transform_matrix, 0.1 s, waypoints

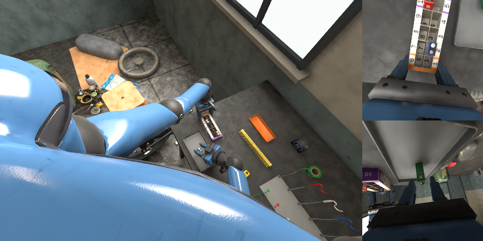R 345 27 54, 24 70 -67, -95 33 0, 38. L 553 60 23, -24 -25 -94, -72 69 0, 64. Base. Camera 87 24 886, 40 17 -90, 38 -92 0
right matrix: -0.222 -0.945 0.240 0.345 -0.634 0.327 0.701 0.027 -0.741 0.003 -0.671 0.054; gripper: 0.038
left matrix: -0.651 -0.720 -0.239 0.553 -0.677 0.694 -0.247 0.060 0.344 0.001 -0.939 0.023; gripper: 0.064
base: 0.000 0.000 0.000

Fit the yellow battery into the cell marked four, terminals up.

right matrix: -0.227 -0.940 0.254 0.345 -0.629 0.341 0.699 0.027 -0.744 -0.001 -0.669 0.065
left matrix: -0.653 -0.720 -0.235 0.553 -0.677 0.694 -0.246 0.060 0.340 -0.002 -0.940 0.023; gripper: 0.062
